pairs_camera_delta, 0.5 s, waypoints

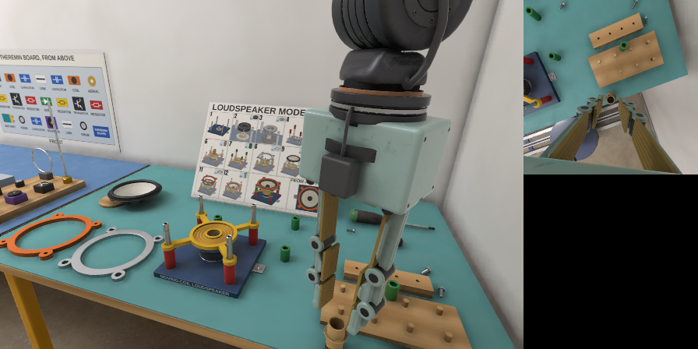R 104 163 370, -4 93 37, 68 29 -67, 40. Camera 375, 2 -93 -36

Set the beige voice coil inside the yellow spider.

position x=-1 y=+27 z=+12 rotation rx=-0.6 ry=+0.7 rz=-0.9
